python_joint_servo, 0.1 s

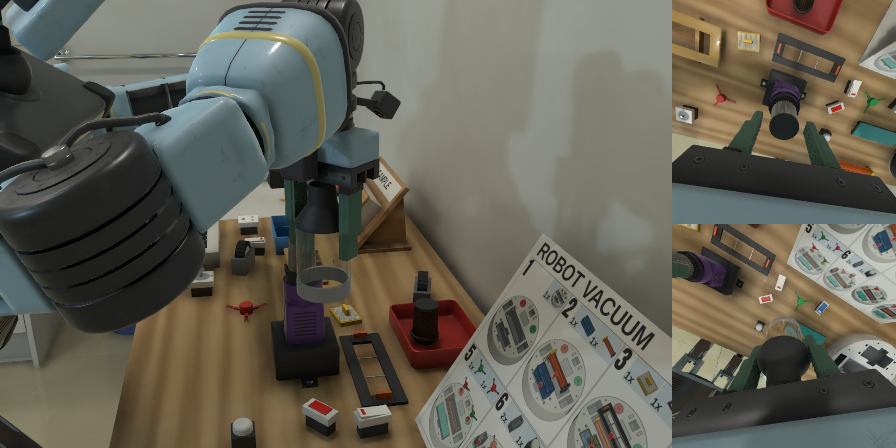R joints 136 34 -82 98 -74 105 -161, 491 -155 1081, 1 0 -100, 74 -67 1, 57. L joints 126 25 -84 102 -81 97 -91, 471 74 992, 0 -1 -100, 19 -98 1, 58. Torso joints 382. Base. Camera 464 -790 1351, 6 93 -37, 100 -6 0
right.servo_j([2.369, 0.593, -1.431, 1.705, -1.289, 1.833, -2.809])
right.gripper.move(0.057)
left.servo_j([2.201, 0.440, -1.463, 1.788, -1.420, 1.696, -1.584])
left.gripper.move(0.058)
torso.move(0.382)
base.move(0.000, 0.000, 0.000)

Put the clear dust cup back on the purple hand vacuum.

right.servo_j([2.367, 0.483, -1.422, 1.668, -1.288, 1.820, -2.783])
right.gripper.move(0.048)
left.servo_j([2.259, 0.477, -1.419, 1.777, -1.355, 1.760, -1.613])
torso.move(0.380)
